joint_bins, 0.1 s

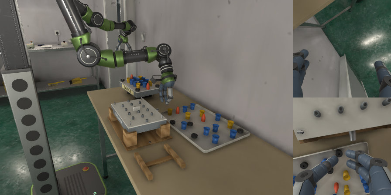R joints 19 11 85 -35 -89 -102, 505 -421 144, 1 7 -100, 15 99 7, 14, tips 0 -16 145, 12 15 147, -12 15 147. L joints 16 48 40 -35 -109 -62, 649 448 241, 0 1 -100, -77 64 1, 126, tips 0 75 145, 12 -74 147, -12 -74 147. Torso joints 845. Base. Camera -23 -1156 535, 45 80 -38, 87 -49 1

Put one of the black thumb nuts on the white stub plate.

128 135 107 126 138 137 30 128 128 128 128 128 128 128 128 128 128 128 128 128 128 128 255 128 128 128 128 128 128 128 128 128 128 128 128 128
